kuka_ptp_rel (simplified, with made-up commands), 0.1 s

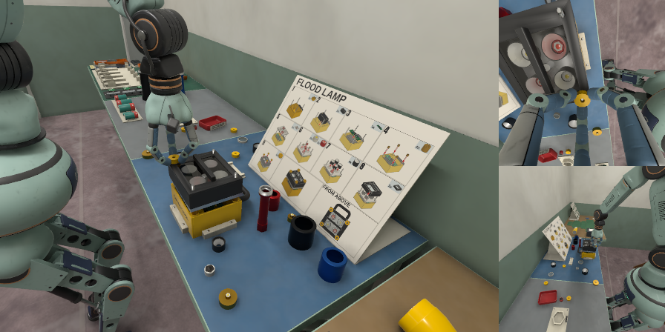R joints 46 15 120 11 40 169, 270 -287 139, 0 0 -100, -74 68 0, 19, tips 0 -17 146, 16 9 146, -15 9 146. Torso joints 255. Base. Camera 124 -820 459, 46 71 -53, 85 -52 5

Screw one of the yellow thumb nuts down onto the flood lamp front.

PTP_REL {A1 -0.01, A2 0.04, A3 -0.06, A4 -0.04, A5 0.07, A6 -6.49}
GRIP(5.5)
SET_thumb({thumb_x 0.0, thumb_y -3.5, thumb_z 1.5})
SET_index({index_x 4.5, index_y 2.5, index_z 2.0})
SET_middle({middle_x -5.0, middle_y 3.5, middle_z 2.5})
